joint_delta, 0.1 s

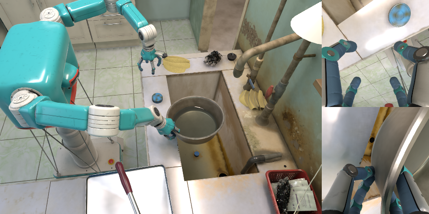R joints 101 48 -127 96 -122 30 -62, 584 -240 75, 53 6 -85, 79 -40 46, 1, tips 0 -7 120, 8 0 120, 0 7 120, -10 0 120. L joints 91 42 -83 87 -84 81 -11, 501 130 166, 1 0 -100, 26 -97 0, 80, tips 0 46 123, 46 0 123, 0 -47 123, -46 0 123. Torso joints 441. Camera 459 -843 1083, 6 60 -79, 99 -11 -1

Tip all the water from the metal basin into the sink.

R488510512459506514388499t498521483i469497469m495476482r537498452 L500501500502500499501501t500500500i500500500m500500500r500500500
